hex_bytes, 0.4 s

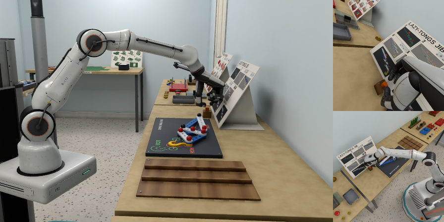R 206 325 1437, 5 100 3, 84 -6 54, 12, tips 24 43 155, 25 91 157, 9 62 105, -14 58 93, -30 56 85. Base. Camera 372, 0 24 97, 100 -1 0

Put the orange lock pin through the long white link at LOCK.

82F8158FB800800800E93800800800800800800800800800800800800800800800800800800
